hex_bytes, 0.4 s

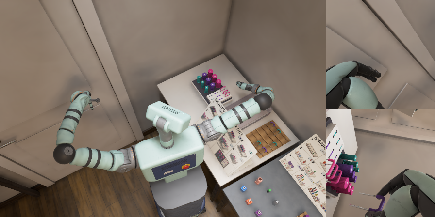R 401 1412 969, -15 54 82, -96 -29 2, 17, tips 13 19 105, 12 59 105, 5 38 54. L -520 1203 747, -1 100 0, 32 0 -95, 81, tips 13 10 103, 18 -89 104, 3 -90 105. Base. Camera 1617, -7 87 49, 100 8 0

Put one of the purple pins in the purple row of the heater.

8E0CD99A16EA9454D1F937ED80A8007FE7F08008008008007FC801800800800800000800800800800800800800800800800800800
